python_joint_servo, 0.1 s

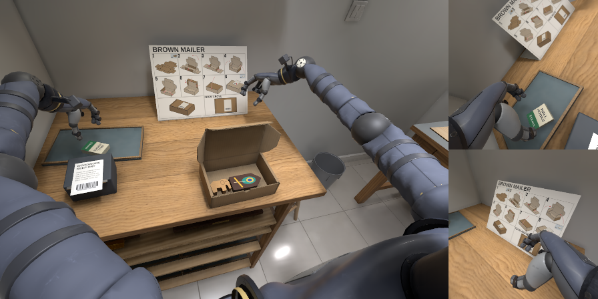R joints 80 21 -59 36 98 -62 -3, 756 -148 993, -14 54 -83, 96 29 3, 63, tips 15 8 124, 24 86 125, 6 85 125, -10 40 66, -21 39 60. L joints 92 43 -101 37 123 -56 -42, 713 431 946, 0 -1 -100, -89 46 0, 67, tips 15 -5 124, 24 -87 125, 6 -88 125, -10 -40 66, -21 -39 59. Torso joints 654. Base. Camera 75 212 1437, 66 -28 -70, -28 -95 11
right.servo_j([1.397, 0.375, -1.024, 0.622, 1.711, -1.083, -0.053])
right.gripper.move(0.063)
right.move_thumb(0.015, 0.008, 0.124)
right.move_index(0.024, 0.086, 0.125)
right.move_middle(0.006, 0.085, 0.125)
right.move_ring(-0.010, 0.040, 0.066)
right.move_little(-0.021, 0.039, 0.060)
left.servo_j([1.610, 0.759, -1.759, 0.652, 2.139, -0.983, -0.737])
left.gripper.move(0.067)
left.move_thumb(0.015, -0.005, 0.124)
left.move_index(0.024, -0.087, 0.125)
left.move_middle(0.006, -0.088, 0.125)
left.move_ring(-0.010, -0.040, 0.066)
left.move_little(-0.021, -0.039, 0.059)
torso.move(0.654)
base.move(0.000, 0.000, 0.000)

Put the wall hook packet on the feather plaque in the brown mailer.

right.servo_j([1.398, 0.373, -1.025, 0.619, 1.711, -1.084, -0.054])
left.servo_j([1.584, 0.754, -1.747, 0.638, 2.141, -0.969, -0.753])
left.move_middle(0.006, -0.087, 0.125)
